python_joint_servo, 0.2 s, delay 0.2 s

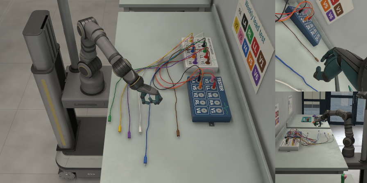R joints 31 3 -27 96 35 47 -68, 378 -346 957, 9 -23 -97, 98 -16 13, 10, tips 14 24 91, 14 56 91, 5 36 62. Torso joints 358. Base. Camera 332 -1189 1917, -1 69 -72, 100 1 -1
arm.servo_j([0.541, 0.048, -0.463, 1.670, 0.612, 0.822, -1.180])
arm.gripper.move(0.010)
arm.move_thumb(0.014, 0.024, 0.091)
arm.move_index(0.014, 0.056, 0.091)
arm.move_middle(0.005, 0.036, 0.062)
torso.move(0.358)
base.move(0.000, 0.000, 0.000)

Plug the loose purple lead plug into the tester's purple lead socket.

arm.servo_j([0.582, -0.093, -0.560, 1.916, 0.639, 0.567, -1.795])
arm.move_thumb(0.015, 0.024, 0.091)
arm.move_index(0.015, 0.056, 0.091)
